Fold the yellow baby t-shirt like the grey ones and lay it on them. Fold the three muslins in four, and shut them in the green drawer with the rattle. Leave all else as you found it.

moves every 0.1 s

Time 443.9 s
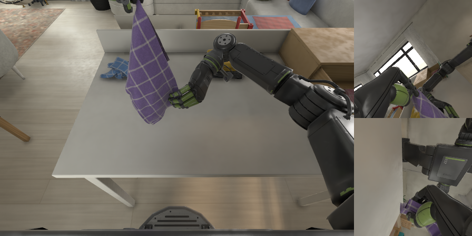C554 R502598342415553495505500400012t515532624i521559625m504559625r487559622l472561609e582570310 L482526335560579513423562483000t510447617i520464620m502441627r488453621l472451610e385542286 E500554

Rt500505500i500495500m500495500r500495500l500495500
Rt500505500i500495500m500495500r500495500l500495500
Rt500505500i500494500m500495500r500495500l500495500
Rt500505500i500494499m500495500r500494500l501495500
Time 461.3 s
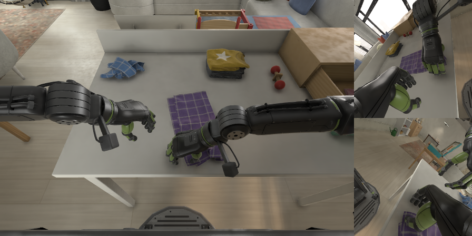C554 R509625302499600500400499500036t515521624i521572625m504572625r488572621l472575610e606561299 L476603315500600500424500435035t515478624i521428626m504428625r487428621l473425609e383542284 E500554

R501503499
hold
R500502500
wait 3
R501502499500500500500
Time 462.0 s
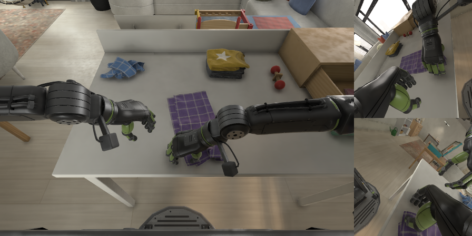C554 R509625303500600500400500500036t516521624i521572625m504572625r488572621l472575610e606561299 L476603316500600500424500435035t515478624i521428626m504428625r487428621l473425609e383542284 E500554

R501502499500500499500t499501501
R500502499
hold
Rt499501500
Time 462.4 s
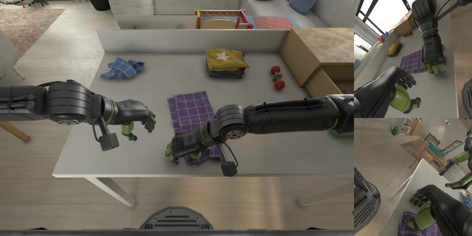C554 R509625302501600500400501500036t515521625i521572625m504572625r488572621l472575610e605561300 L476603316500600500424500435035t515478624i521428626m504428625r487428621l473425609e383542284 E500554

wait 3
R501502499500500500500
R501502499500500499500
Rt499501499
hold
R500502500
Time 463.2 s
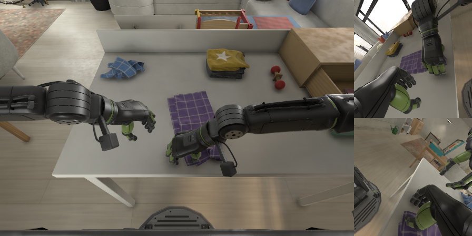C554 R509625302502600500400502500035t515522624i521572625m504572625r488572621l472575610e605561300 L476603316500600500424500435035t515478624i521428626m504428625r487428621l473425609e383541284 E500554

hold
R501502499
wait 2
Rt500504500i500496500m500495500r500495500l500496500
hold
Rm500495500r500495500l500496500
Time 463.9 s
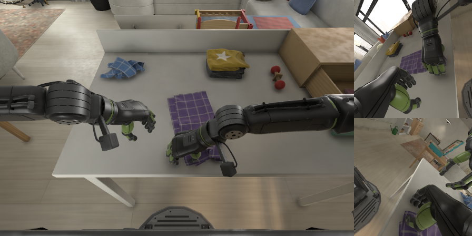C554 R509625302502600500400502500031t514524624i521570625m504568625r488569621l472572610e605561300 L476603316500600500424500435035t515478624i521428626m504428625r487428621l473425609e383542284 E500554

Rt501503500i500495500m500495500r500495500l500495500
Rt501503500m500495500r500495500l500494500
Rt501504500i500495500m500495500r500495500l500494500
Rt500504500i500495500m500495500r500495500l500494500
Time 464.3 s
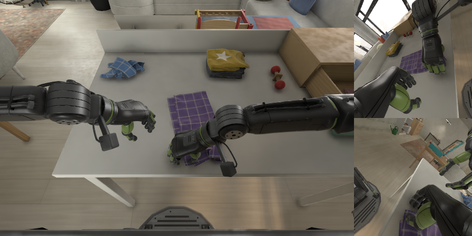C554 R509625302501600500400501500024t515526624i521567626m504562625r488563621l472565610e605561300 L476603316500600500424500435035t515478624i521428626m504428625r487428621l473425609e383542284 E500554

Rt500504500i500494500m500495500r500495500l500493500
Rt500504500i500494500m500495500r500495500l501493499
Rt500504500i500493499m500495500r500495500l501493499
Rt500504500i500492499m500495500r500495500l500494500
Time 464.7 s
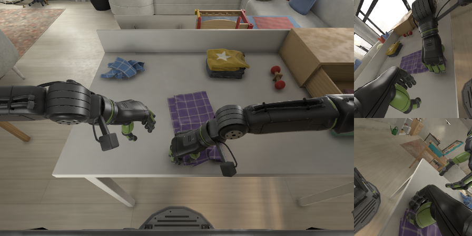C554 R508625302501600500400501500014t515530624i521561626m504556625r488556622l473556609e605561300 L476603316501600500424500435035t515478624i521428626m504428625r487428621l473425609e383542284 E500554

Rt500504500i500493499m500495500r500495500
Rt500504500i500495500m500495500r500495500l500495500
Rt500505500i500496500m500494500r500495500l500496500
Rt500505500i500495500r500495500
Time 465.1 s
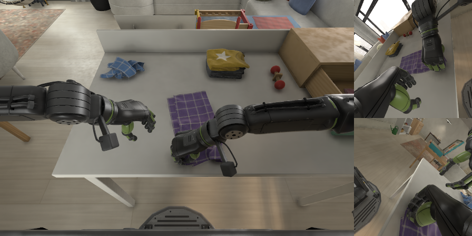C554 R509625302502600500400502500004t515533624i521554625m504551626r488551622l472551609e605561300 L476603316500600500424500435035t515478624i521428626m504428625r487428621l473425609e383542284 E500554

Rt500506500i500495500
Rt500501500i500495499
Rt501509497i500495498m500497498
Rt503526489i499488494m501493496
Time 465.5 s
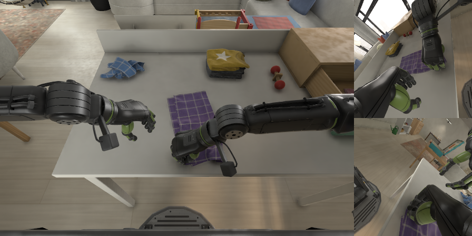C554 R509625302502600500400502500000t515536625i521549625m504547626r488547622l472549609e605561300 L476603316500600500424500435035t515478624i521428626m504428625r487428621l473425609e383542284 E500554

R500502499t506540479i498481490m501489494
Rt507541475i497478488m501489493
Rt507537476
R501502499t507535477
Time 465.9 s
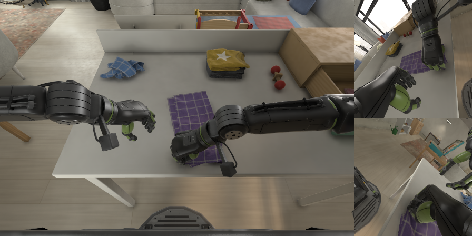C554 R509626302502600500400502500000t514546622i522549625m504545624r488547622l472549609e605561300 L476603315500600500424500435035t515478624i521428626m504428625r487428621l473425609e383542284 E500554

R501503499
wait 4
R501502499
hold
hold
hold
R501503499
hold
hold
hold
R502498499500500499500
R503492499
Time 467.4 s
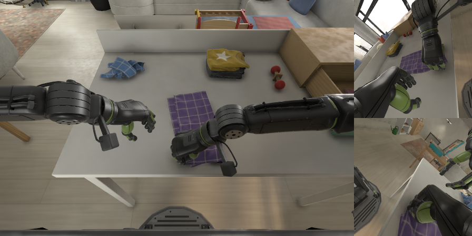C554 R509625302502600500400502500000t514546622i522549625m504545624r488547622l472549609e605561300 L476603316500600500424500435035t515478624i521428626m504428625r487428621l473425609e383542284 E500554

R503484500
R505479500
R507478500500503501500
R509480501500505502500
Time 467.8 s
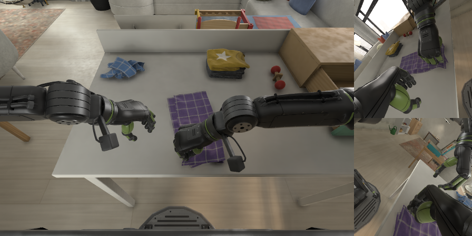C554 R511617303501600500400501503000t514546622i522549625m504545624r488547622l472549609e608557298 L476603315500600500424500435035t515478624i521428626m504428625r487428621l473425609e383541284 E500554

R511481502500506502500m501493494r500504500l500503500
R514482503500507502500
R517483503500507503500l500503500
R518484504500506503500t507530481i497479489m501493496
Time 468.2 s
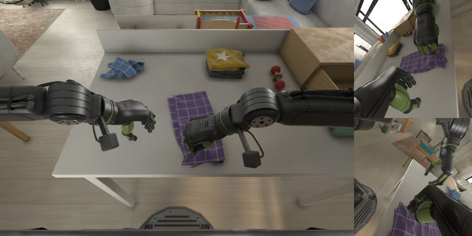C554 R517609304497600500401497512000t513548621i522549625m503546623r488550622l472553609e615553292 L476603315500600500424500435035t515478624i521428626m504428625r487428621l473425609e383541284 E500554

R516488503500505502500t505523486i498484492m501496497
R512492503500504501500t504515491i499489495m501498499
R506495501t502507495i500493497m501500500
R502498500t501498499i500497499m500502501
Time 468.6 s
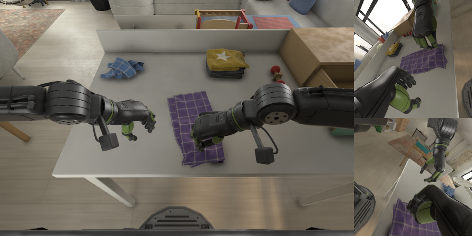C554 R521606306496600500402496517000t514547620i524549625m503547624r488551622l472553609e620552286 L476603316500600500424500435035t515478624i521428626m504428625r487428621l473425609e383542284 E500554

Rt499493501i499502501m500503502
hold
Rm499503502
hold
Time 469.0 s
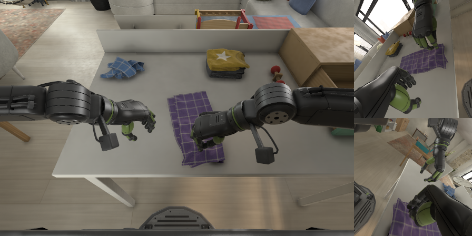C554 R521606306496600500402496517000t513541621i523551626m503550626r488551622l472553609e620552286 L476603315500600500424500435035t515478624i521428626m504428625r487428621l473425609e383541284 E500554

R498500497501500501500t500498501i500501500m500502500r500502500l500502500
R494501495501500502500t501491502i500509501m500510500r499509501l499509501
R490503492501499503500t501483502i501518501m501514500r500517501l500517500
R487506490500499504500t501483501i500521501m501516500r500519500l500517500
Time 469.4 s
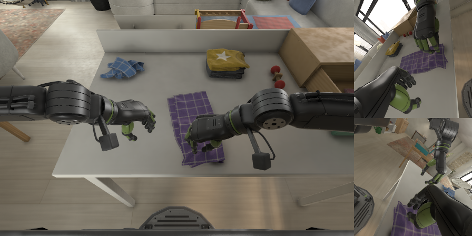C554 R518608303492600501402492516018t514529623i523561628m503562626r487563623l472566610e619553287 L476603315500600500424500435035t515478624i521428626m504428625r487428621l473425609e383542284 E500554

R486509490501499505500t500489501i499516500m501513500r500512499e495508505
R486510491501499506500i498508499r500506499l501506499
R487511491501499506500i499502499
R489512493501499505500t501500500i499500498
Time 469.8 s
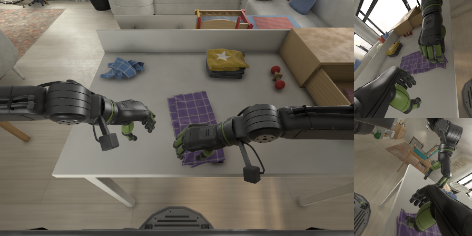C554 R512613300484599502402484514036t514521624i521572626m504572626r487572622l473574609e618558288 L476603315500600500424500435035t515478624i521428626m504428625r487428621l473425609e383541284 E500554

R491514495501499503500
R492516496
R494515497
R496513498
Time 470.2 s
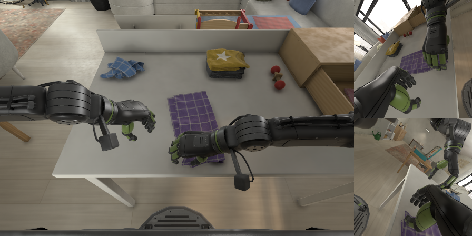C554 R509620299483598503402483514036t515522624i521572625m504572626r487572622l473575609e615564290 L476603315500600500424500435035t515478624i521428626m504428625r487428621l473425609e383542284 E500554

R498508498
hold
R500500499
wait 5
R501499500
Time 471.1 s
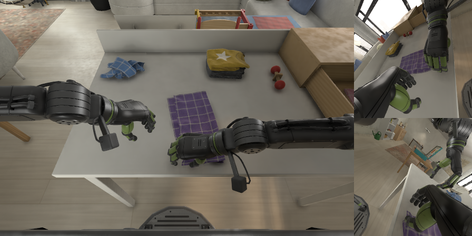C554 R508621299483598503402483514036t515522624i521572625m504572626r487572622l473575609e614566290 L476603315500600500424500435035t515478624i521428626m504428625r487428621l473425609e383541284 E500554

hold
hold
hold
R500503499
R501509500
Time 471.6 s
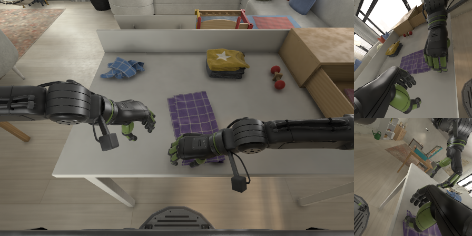C554 R509622299483598503402483514036t515522624i521572625m504572626r487572622l473575609e614566290 L476603315500600500424500435035t515478624i521428626m504428625r487428621l473425609e383542284 E500554

R501509500
R500502499
R500497499
R500498499
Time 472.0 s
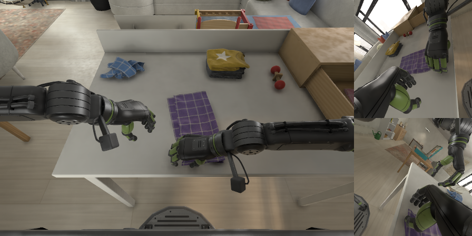C554 R509624299483598503402483514036t515522624i521572625m504572626r487572622l473575609e614567289 L476603315500600500424500435035t515478624i521428626m504428625r487428621l473425609e383542284 E500554

hold
R500501499
hold
R500501499
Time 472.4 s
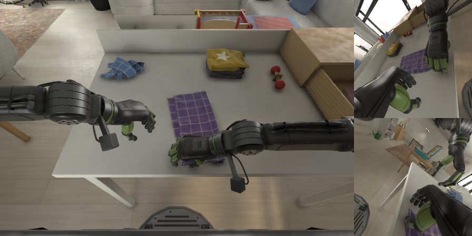C554 R509624299483598503402483514036t515522624i521572625m504572626r487572622l473575609e614567289 L476603315500600500424500435035t515478624i521428626m504428625r487428621l473425609e383542284 E500554

hold
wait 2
R499500498t500500501
R497500497
R495501496
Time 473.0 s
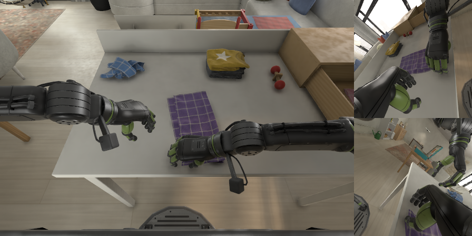C554 R508624299483599503402483514036t514522625i521572625m504572626r487572622l473575609e614567290 L476603316500600500424500435035t515478624i521428626m504428625r487428621l473425609e383542284 E500554

R494501496
R493500497
R492500497t502500500
R491500498
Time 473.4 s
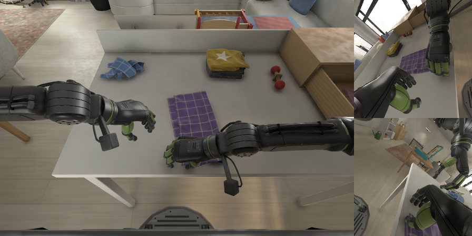C554 R505624298483599503402483514036t514522625i521572625m504572626r487572622l473575609e611569291 L476603316500600500424500435035t515478624i521428626m504428625r487428621l473425609e383542284 E500554

R491500498t502500500
R493500498
R495500498
R497501498
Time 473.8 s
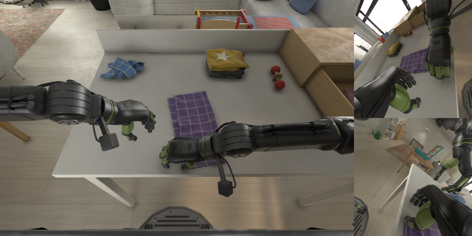C554 R502624298483599503402483514036t516522625i521572625m504572626r487572622l473575609e609571293 L476603315500600500424500435035t515478624i521428626m504428625r487428621l473425609e383542284 E500554

R499501499
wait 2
R499500499
R497500499t500501499
R495501499
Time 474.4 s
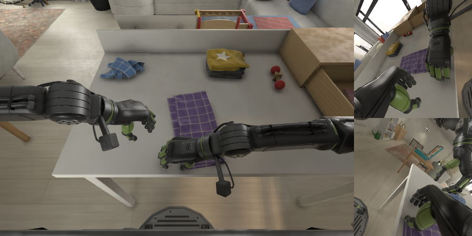C554 R501624297483599503402483514035t516522624i521572625m504572626r487572622l473575609e608572294 L476603316500600500424500435035t515478624i521428626m504428625r487428621l473425609e383542284 E500554

R494500499
R494500499
R494500500
R494500499t499499501
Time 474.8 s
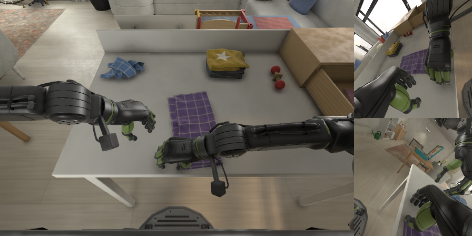C554 R498625298483599503402483514035t515523624i521572625m504572626r487572622l473575609e605573295 L476603315500600500424500435035t515478624i521428626m504428625r487428621l473425609e383542284 E500554

R494500499500500501500
R496500499
hold
hold
hold
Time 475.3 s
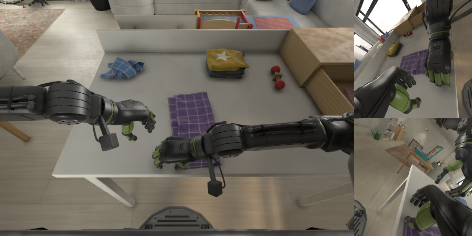C554 R497624298483598503402483514036t514521624i521572625m504572626r487572622l473575609e604574296 L476603316500600500424500435035t515478624i521428626m504428625r487428621l473425609e383542284 E500554

R500494499t501501500
R501487499
R503480500500501499500
R507477502500501497500
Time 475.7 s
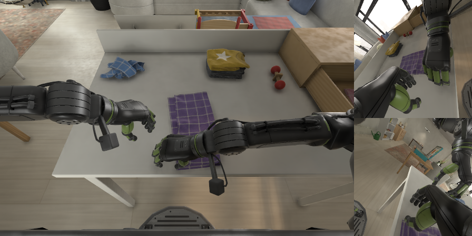C554 R497620298483599502402483514036t515522624i521572625m504572626r487572622l473575609e604571297 L476603315500600500424500435035t515478624i521428626m504428625r487428621l473425609e383542284 E500554

R515477506500501496500
R522479510499501495500
R526482511499502495500
R527484510499502495500
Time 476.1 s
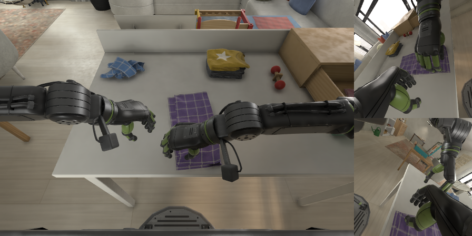C554 R506611302490599502402490517035t515522624i521572625m504572626r487573622l473575609e610561296 L476603315500600500424500435035t515478624i521428626m504428625r487428621l473425609e383542284 E500554

R526486509499503496500
R525488508499504497500
R526489508500505498500
R527489508500505498500
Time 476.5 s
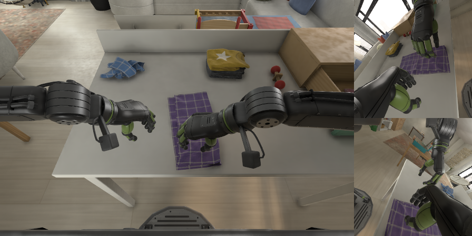C554 R517606305495600501403494522035t515522624i521572625m504572626r487573622l473575609e618555289 L476603315500600500424500435035t515478624i521428626m504428625r487428621l473425609e383542284 E500554

R528490507499505497500
R528492507499505497500
R528493507500505498500
R529494507500505498500
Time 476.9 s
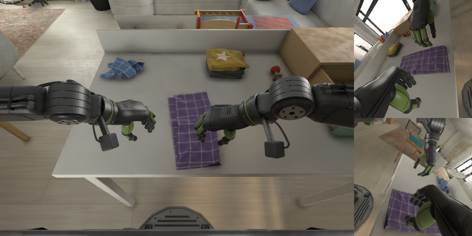C554 R528602308498600500404497529035t515522624i521572625m504572626r487573622l473575609e625552279 L476603315500600500424500435035t515478624i521428626m504428625r487428621l473425609e383542284 E500554

R524496505500504498500
R517498503500503499500
R509499501
hold
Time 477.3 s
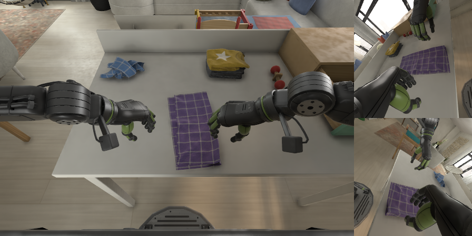C554 R537601311499600501406499534035t515522624i521572625m504572626r487573622l473575609e629551272 L476603316500600500424500435035t515478624i521428626m504428625r487428621l473425609e383542284 E500554

hold
hold
hold
hold
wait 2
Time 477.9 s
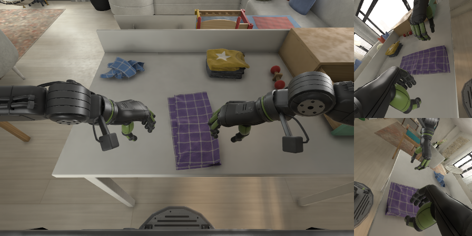C554 R537601311499600501406499534035t515522624i521572625m504572626r487573622l473575609e629551272 L476603316500600500424500435035t515478624i521428626m504428625r487428621l473425609e383542284 E500554

R499499499 B497497500
B488489500
B477478500
R504498495500500500500 B468469500
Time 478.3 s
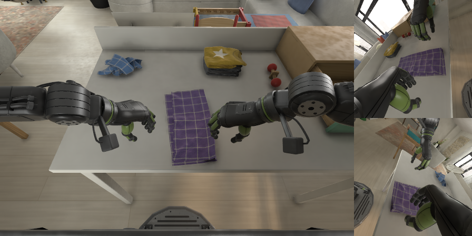C554 R538601309500600500406500534035t515522624i521572625m504572626r487573622l473575609e629550272 L477604314501600499424500435035t515478624i521428626m504428625r487428621l473425609e383541283 E500554

R506498494e500496502 B465465500
B467467500
B475476500
B488488501
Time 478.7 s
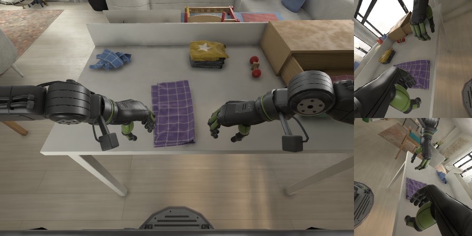C554 R536601311499600501406499534035t515522624i521572625m504572626r487573622l473575609e626550275 L475602316500600501424500435035t515478624i521428626m504428625r487428621l473425609e381542286 E500554

hold
hold
hold
hold
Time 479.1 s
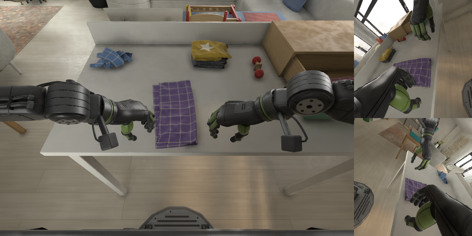C554 R537601310500600500406500534035t515522624i521572625m504572626r487573622l473575609e629549272 L476604315501600500424500435035t515478624i521428626m504428625r487428621l473425609e384541282 E500554

hold
hold
hold
hold
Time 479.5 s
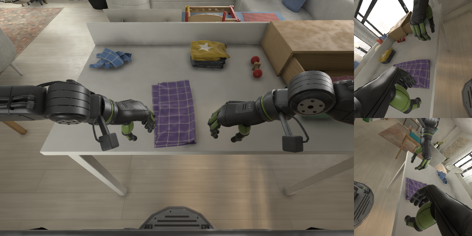C554 R537601311500600500406499534035t515522624i521572625m504572626r487573622l473575609e628550273 L476603316500600500424500435035t515478624i521428626m504428625r487428621l473425609e383541284 E500554

hold
R496501501500503500500t500498500i500501501m500501500r500501500l500501500 L501501500500498500500t500502500i500499500m500499500r500498500l500499500
R494504502500507500500 L504503500500495500500
R490507504500511501500i500501500r500501500 L506505502500492499500r500499500
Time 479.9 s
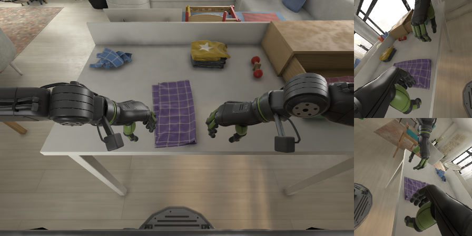C554 R535603312500600500409500541038t515520624i521573626m504573626r487573622l473575609e628550274 L477604316501600500427500431037t515480624i521427626m504427625r487426621l473425609e384542285 E500554

R487509507500513501500 L507507503500489499500
R485509508499514501500 L507509503500488499500
R485510507499515501500 L507509503500489499500
R485510507500515501500 L508508503500489499500
